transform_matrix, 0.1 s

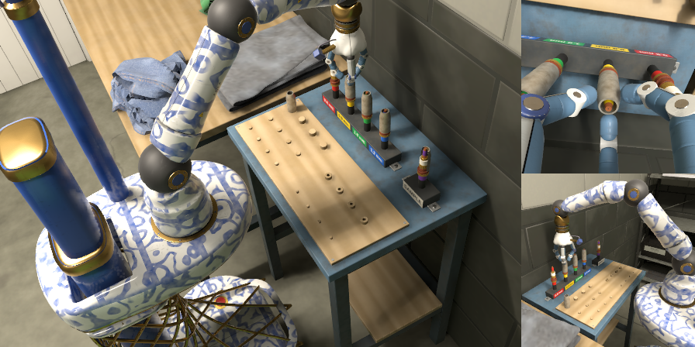R 594 131 151, 0 0 -100, 38 92 0, 27, tips 0 -21 146, 20 11 146, -18 11 145. Base. Camera 1 -877 1101, 19 65 -74, 89 -43 -14
matrix: -0.924 0.382 0.000 0.594 0.382 0.924 0.003 0.131 0.001 0.003 -1.000 0.151; gripper: 0.027; thumb: 0.000 -0.021 0.146; index: 0.020 0.011 0.146; middle: -0.018 0.011 0.145
base: 0.000 0.000 0.000

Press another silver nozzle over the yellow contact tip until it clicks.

matrix: -0.923 0.386 0.000 0.577 0.386 0.923 0.003 0.150 0.001 0.002 -1.000 0.169; gripper: 0.036; thumb: 0.000 -0.026 0.147; index: 0.024 0.013 0.147; middle: -0.022 0.013 0.146
